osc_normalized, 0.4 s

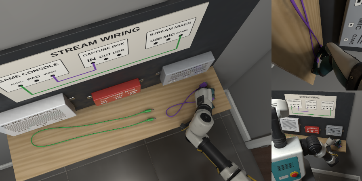R 375 -642 862, -34 -60 -72, 87 -49 0, 11, tips 17 25 106, 18 58 108, 6 44 74, -10 40 66, -21 39 60. Base. Camera 419 -185 2037, 19 -22 -96, -76 -65 0

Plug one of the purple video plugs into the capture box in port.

[-0.002, 0.002, 0.002, 0.000, 0.000, 0.000, 1.00, 0.011, 0.142, -0.058, 0.025, -0.104, -0.077, 0.001, 0.000, -0.026, 0.000, 0.000, -0.019, 0.005, 0.000, -0.019, 0.000, 0.000, 0.000]
